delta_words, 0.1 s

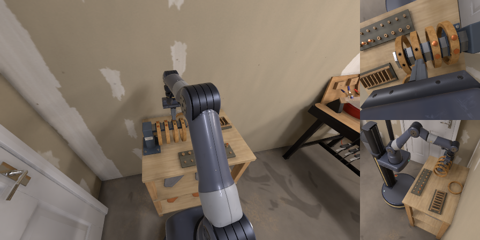R -35 517 576, 4 98 -21, -98 0 -20, 0. Base. Head -10 43. Camera 711, 0 68 73, 100 0 0

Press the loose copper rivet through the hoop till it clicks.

R down 3 near 1 tipaway 0 open 1
